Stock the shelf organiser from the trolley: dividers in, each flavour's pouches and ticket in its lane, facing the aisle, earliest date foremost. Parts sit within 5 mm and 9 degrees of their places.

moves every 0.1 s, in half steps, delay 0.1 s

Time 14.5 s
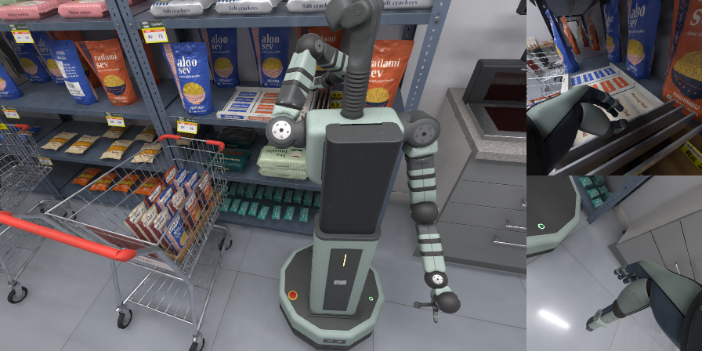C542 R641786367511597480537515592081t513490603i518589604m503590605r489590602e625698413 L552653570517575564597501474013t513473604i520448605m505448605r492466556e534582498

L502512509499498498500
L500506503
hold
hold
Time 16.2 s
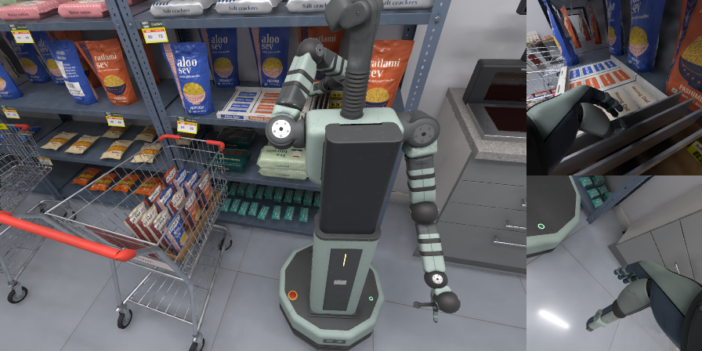C542 R641786367511597480537515592081t513490603i518589604m503590605r489590602e625698413 L550660573516576563597499476013t513473604i520448605m505448605r492466556e534586501

L497510497
L497508497
Lt500499500i500502500m500501500
Lt500496500i500505500m500504500r500500501
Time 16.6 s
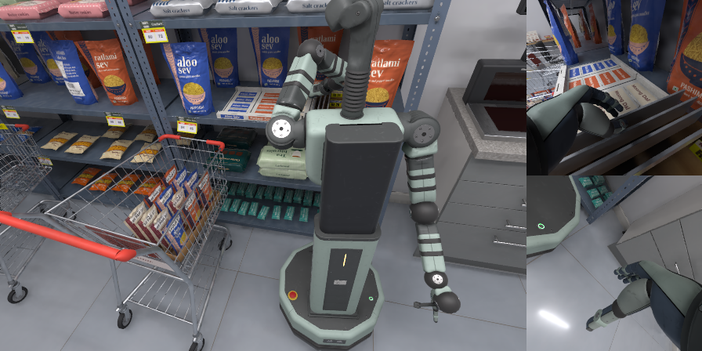C542 R641786367511597480537515592081t513490603i518589604m503590605r489590602e625698413 L550661573516576563597499476013t513473604i520448605m505448605r492466554e534587502

Li500505500
Lt500496500i500506500m500505500
Lt500501500i500506500m500505500
Li500506500m500505500
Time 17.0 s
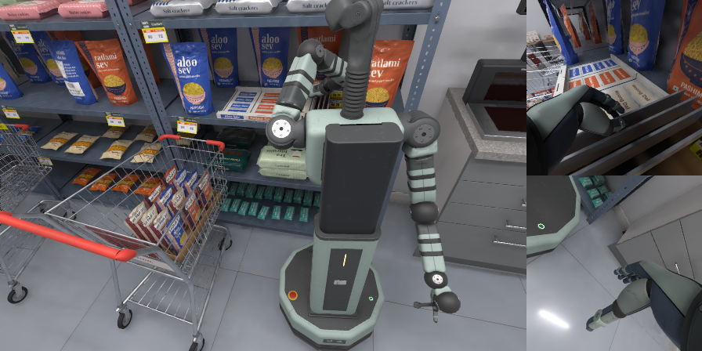C542 R641786367511597480537515592081t513490603i518589604m503590605r489590602e625698413 L550661573516576563597499476005t513471605i520454606m505453605r492466554e534587502

Lm500505500
Lt500496499m500500499
Lt501491498i499504498m500501498r499500500
Lt501487496i498505497m500503497r500500498
hold
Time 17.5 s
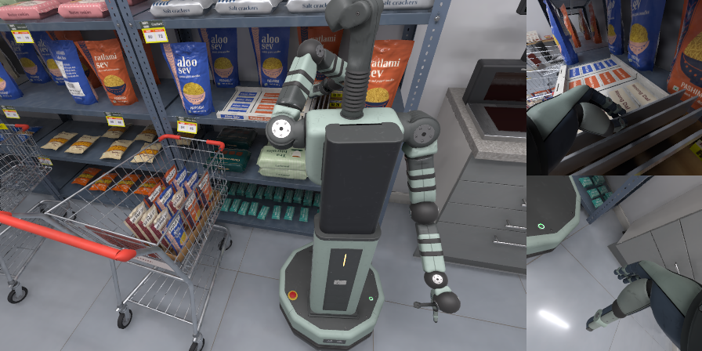C542 R641786367511597480537515592081t513490603i518589604m503590605r489590602e625698413 L550661573516576563597499476001t513471604i520458605m505456604r492466553e534587502

Lr500500498
Lr500500498
L497502500500500500500r500500498
Lr500500498
